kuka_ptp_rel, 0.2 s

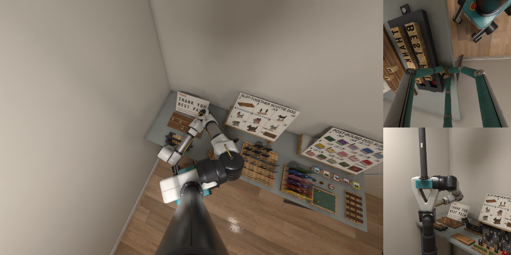R joints 64 8 -119 126 39 -98 26, 312 71 20, 32 -10 -94, -17 97 -17, 18, tips 0 -17 199, 9 5 197, -15 12 200. Torso joints 485. Base. Camera 29 -21 1144, 34 -11 -93, -31 -95 0

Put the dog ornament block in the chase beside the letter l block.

PTP_REL {A1 0.65, A2 -0.03, A3 1.49, A4 1.46, A5 1.57, A6 -1.55, A7 0.54}
GRIP(3.2)
SET_middle({middle_x -1.0, middle_y -1.0, middle_z -0.2})
